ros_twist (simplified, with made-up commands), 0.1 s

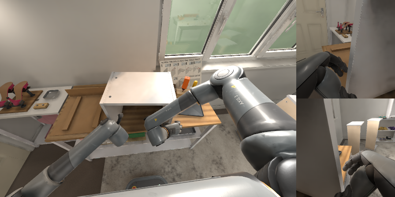R 430 -186 919, 64 -7 -77, -11 -99 0, 55, tips 17 11 124, 27 82 125, 6 82 125, -16 83 121. L 476 190 919, 64 -8 -77, -13 -99 0, 55, tips 17 -11 124, 27 -82 125, 6 -83 124, -13 -40 67. Base. Head -6 49. Camera 128 -8 1526, 66 -7 -75, -11 -99 0

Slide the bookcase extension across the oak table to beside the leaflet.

right_twist: {linear: {x: 0.051, y: -0.006, z: -0.040}, angular: {x: 0.00, y: 0.00, z: 0.00}}
right_gripper: {position: 0.052}
right_thumb: {thumb_x: -0.001, thumb_y: 0.033, thumb_z: 0.000}
right_index: {index_x: 0.002, index_y: -0.019, index_z: 0.000}
right_middle: {middle_x: 0.000, middle_y: -0.018, middle_z: 0.000}
right_ring: {ring_x: 0.003, ring_y: -0.033, ring_z: 0.000}
left_twist: {linear: {x: 0.051, y: -0.006, z: -0.039}, angular: {x: 0.00, y: 0.00, z: 0.00}}
left_gripper: {position: 0.053}
left_thumb: {thumb_x: 0.001, thumb_y: -0.017, thumb_z: 0.000}
left_index: {index_x: -0.001, index_y: 0.018, index_z: 0.000}
left_middle: {middle_x: 0.000, middle_y: 0.018, middle_z: 0.000}
left_ring: {ring_x: 0.000, ring_y: 0.000, ring_z: 0.000}
cmd_vel: {linear: {x: 0.000, y: 0.000}, angular: {z: 0.00}}
head: {pan: 0.00, tilt: 0.00}
